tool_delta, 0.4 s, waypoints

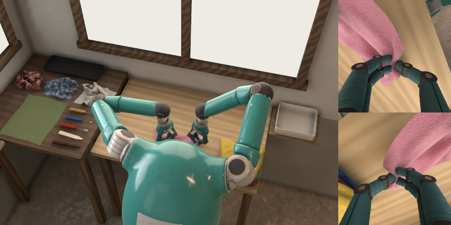R 109 1565 1187, -6 100 5, -72 -7 69, 0, tips 0 -7 143, 12 10 145, -12 9 145. L -48 1565 1197, 5 100 5, -79 7 -61, 3, tips 0 9 143, 12 -12 145, -12 -10 145. Base. Camera 2407, -2 75 66, 100 2 0

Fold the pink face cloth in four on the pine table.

R482503447500498511500t500516492i500486493m500485493 L485471448500501511497t500484492i500515494m500512495 B500500500
